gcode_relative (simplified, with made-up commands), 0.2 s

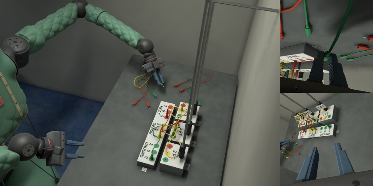R 630 -205 307, 60 58 -56, 32 -81 -50, 30. L 748 510 72, 55 -44 -71, 67 73 7, 11. Base. Camera 1031 -835 1249, -21 71 -68, 95 30 1

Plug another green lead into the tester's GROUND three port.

T2 G91 G1 X-26.2 Y12.5 Z28.9 A3.8 B-2.5 C-3.1 S0.0
